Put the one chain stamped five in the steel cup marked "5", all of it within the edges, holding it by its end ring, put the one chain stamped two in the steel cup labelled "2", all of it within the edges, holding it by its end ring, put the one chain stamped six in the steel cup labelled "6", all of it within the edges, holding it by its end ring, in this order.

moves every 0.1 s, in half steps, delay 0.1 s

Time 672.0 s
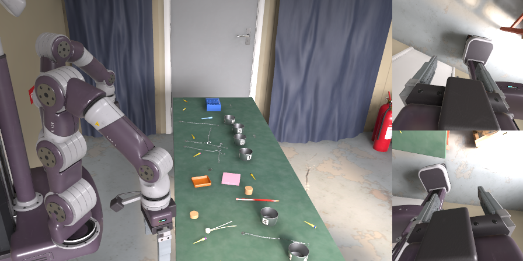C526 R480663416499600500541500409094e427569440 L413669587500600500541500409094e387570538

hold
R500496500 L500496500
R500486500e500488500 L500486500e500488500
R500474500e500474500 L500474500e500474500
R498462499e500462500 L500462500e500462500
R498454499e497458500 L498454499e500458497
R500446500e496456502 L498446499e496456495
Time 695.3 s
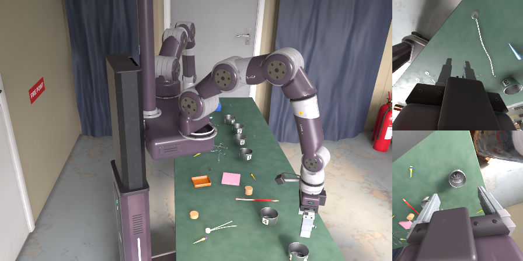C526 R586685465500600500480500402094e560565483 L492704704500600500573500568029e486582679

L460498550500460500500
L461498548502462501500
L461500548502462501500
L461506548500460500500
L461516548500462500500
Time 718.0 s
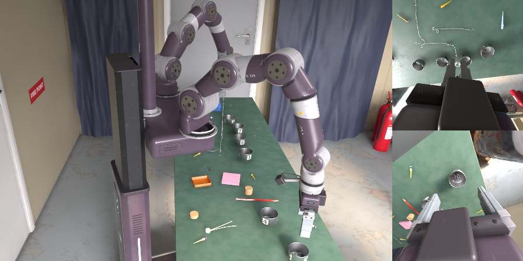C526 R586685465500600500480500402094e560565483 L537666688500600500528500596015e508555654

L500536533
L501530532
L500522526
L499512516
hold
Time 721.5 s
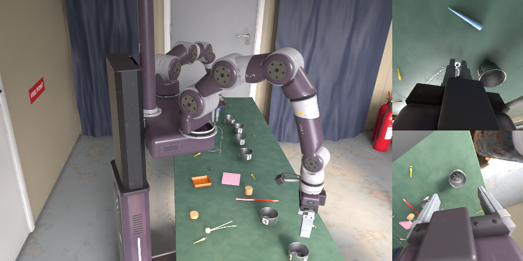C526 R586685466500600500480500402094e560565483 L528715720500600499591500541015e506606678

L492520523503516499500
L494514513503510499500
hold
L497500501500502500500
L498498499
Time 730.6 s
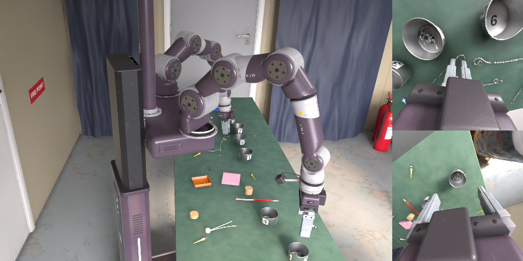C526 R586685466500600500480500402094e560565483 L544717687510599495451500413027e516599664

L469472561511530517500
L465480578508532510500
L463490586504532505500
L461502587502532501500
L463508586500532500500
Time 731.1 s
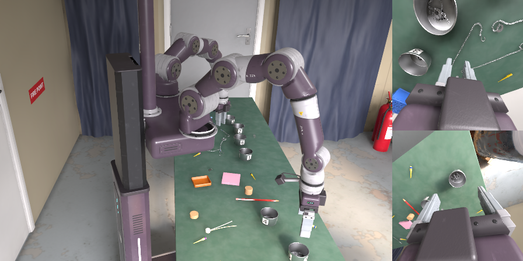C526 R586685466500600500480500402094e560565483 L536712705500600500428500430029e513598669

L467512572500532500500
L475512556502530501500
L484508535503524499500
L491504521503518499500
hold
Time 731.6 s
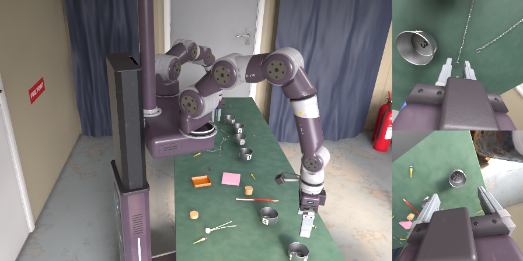C526 R586685466500600500480500402094e560565483 L530715719500600500413500451029e506608675

hold
hold
hold
L497502501500500500497
L491510506
L487520513500500500497
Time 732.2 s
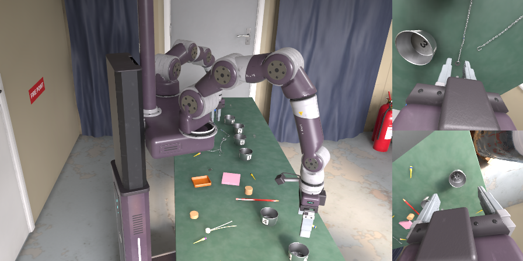C526 R586685466500600500480500402094e560565483 L530715720500600500412500453027e506609676

L491524511
L495522504
L498516499
L500508500
L498508499
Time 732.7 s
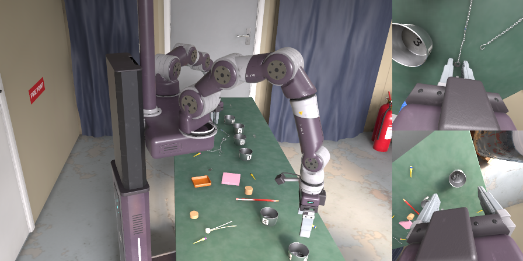C526 R586685466500600500480500402094e560565483 L528720722500600500412500453023e505616676

hold
hold
L498504499500500500497
L498502499
hold
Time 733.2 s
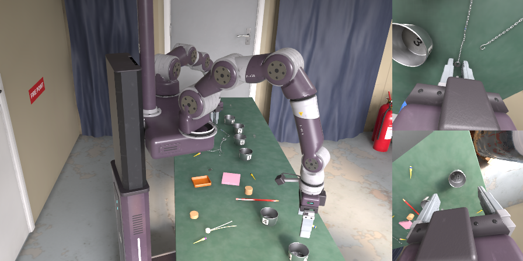C526 R586685465500600500480500402094e560565483 L528720722500600500412500453020e505616676

L500502500500500500497
hold
L498502499500500500497
hold
L498502499500500500497
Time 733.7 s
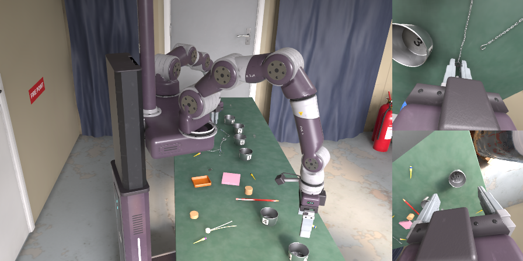C526 R586685465500600500480500402094e560565483 L528720722500600500412500453015e505616676

L499498497
L503478485
L510452473500500500496
L519436457500500500509
L523434443
L525432437
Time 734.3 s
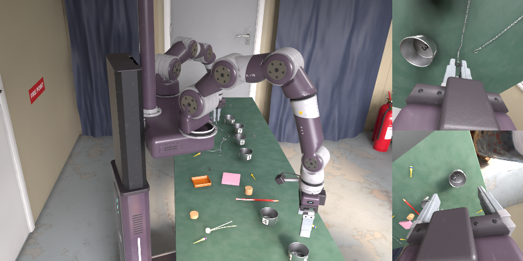C526 R586685466500600500480500402094e560565483 L531711716500600501412501453015e507604675

L526430436
L526430436
L525430437
L525426440
L526422443
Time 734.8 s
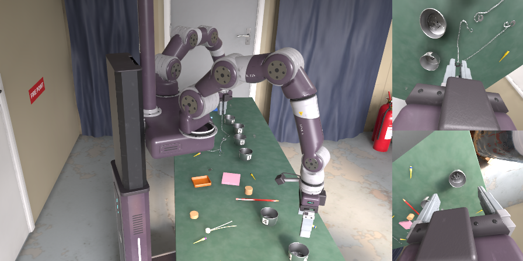C526 R586685466500600500480500402094e560565483 L538693700500600501412501453015e512583665

L523420443
L521416447
L519410453
L517406461
L515404462
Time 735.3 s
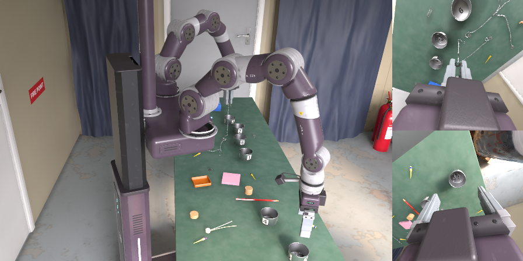C526 R586685465500600500480500402094e560565483 L545672686501600501412501453015e512564653

L516406465
L517416463
L519430464
L521458461
L525484459
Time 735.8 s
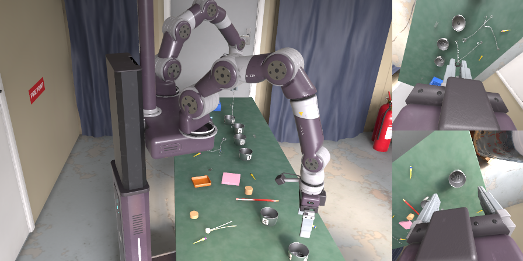C526 R586685465500600500480500402094e560565483 L550651677500600501412501453015e508551642

L526496457
L525498459
L520498463
L515498469
L513498477
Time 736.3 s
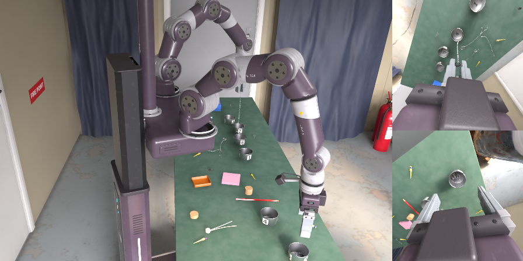C526 R586685465500600500480500402094e560565483 L557650666500600501412500453015e511549636

L508498484
L503500492
hold
hold
hold
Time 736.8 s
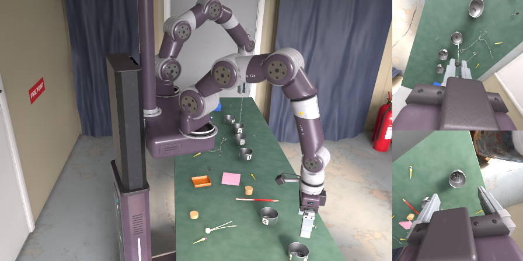C526 R586685465500600500480500402094e560565483 L559650663500600500412500453015e512549634

hold
hold
hold
hold
hold
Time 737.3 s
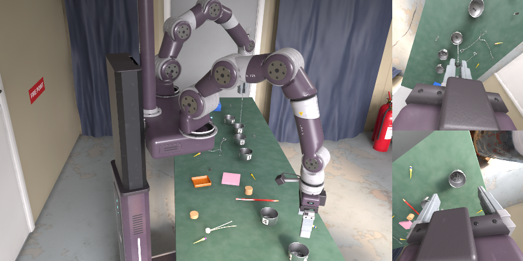C526 R586685465500600500480500402094e560565483 L559650663500600500412500453015e512549634

L497498501
hold
hold
hold
hold
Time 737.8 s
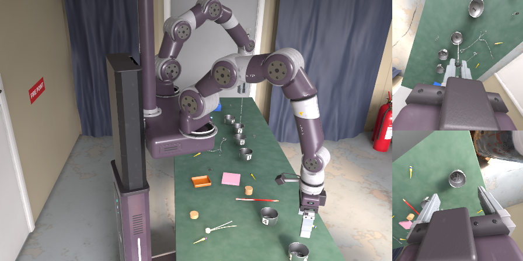C526 R586685465500600500480500402094e560565483 L559650663500600500412500453015e512549634

hold
hold
hold
hold
hold
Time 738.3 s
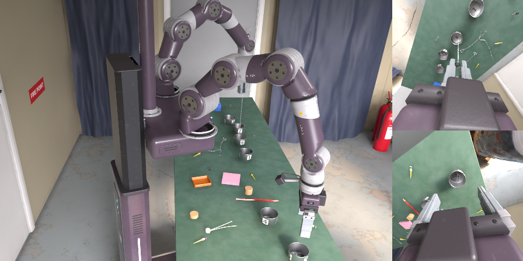C526 R586685465500600500480500402094e560565483 L559650663500600500412500453015e512549634

L499512502
L502528504
L502542504
L502548504
L502546504
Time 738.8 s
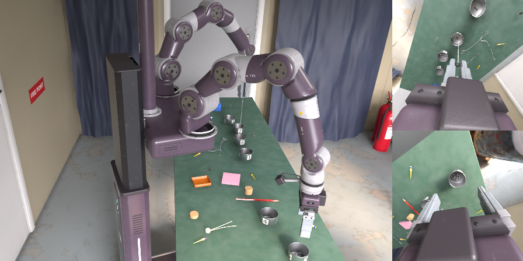C526 R586685465500600500480500402094e560565483 L559657664500600500412500453015e515552636

L503538502
L503528502
L501524503
L501522503
L497526501
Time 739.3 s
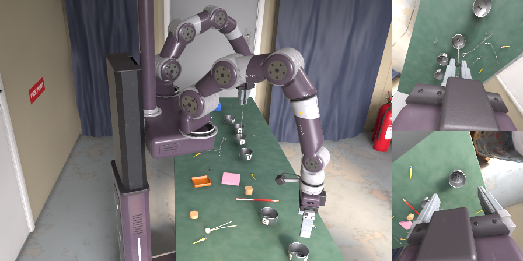C526 R586685465500600500480500402094e560565483 L561666664500600500412500453015e519558638

L497538501
L499554502
L498574499
L501590496
L501600496
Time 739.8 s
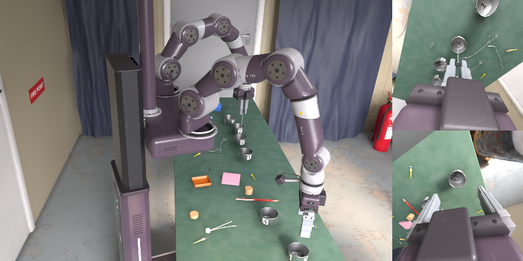C526 R586685465500600500480500402094e560565483 L561680664500600500412500453015e523567641

L502600497
L501596496
L499590497
L498578499
L498562499
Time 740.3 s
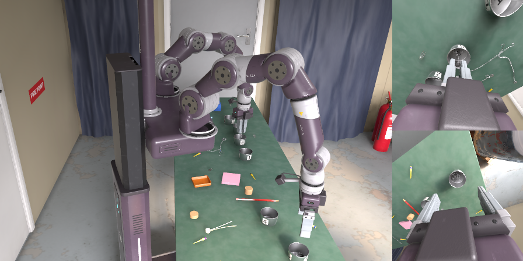C526 R586685465500600500480500402094e560565483 L561706663499600500412499453015e530587644

L498544499
L497530501
L499518502
L499510502
hold
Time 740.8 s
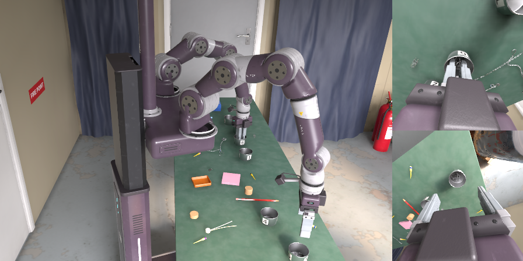C526 R586685465500600500480500402094e560565483 L561716663500600500412500453015e532597645

hold
hold
hold
L497500501500500500510
L497500501500500500505
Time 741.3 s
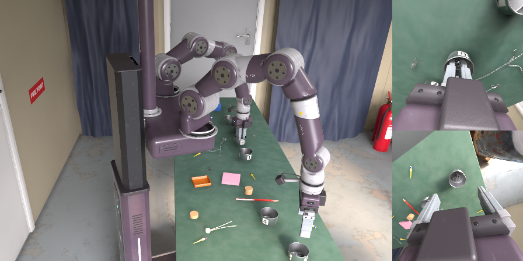C526 R586685465500600500480500402094e560565483 L562716663500600500412500453016e532597645

hold
L500498500
hold
hold
L497498501
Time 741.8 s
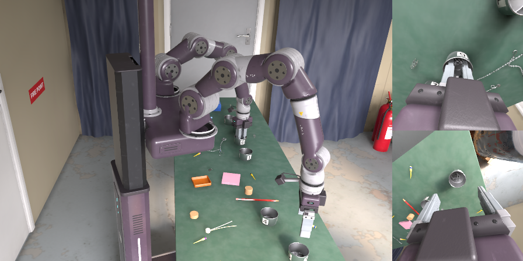C526 R586685465500600500480500402094e560565483 L562716663500600500412500453020e532597645

hold
hold
L497494501
L497490501
L497478501
L497468501
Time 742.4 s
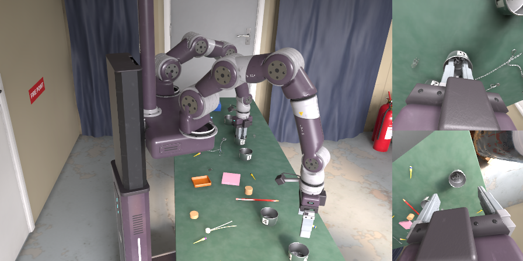C526 R586685465500600500480500402094e560565483 L562715663500600500412500453020e532596645

L497460498
L493460496500502500500
L482466483500510500500
L471474468499518502500
L457484450499526502500
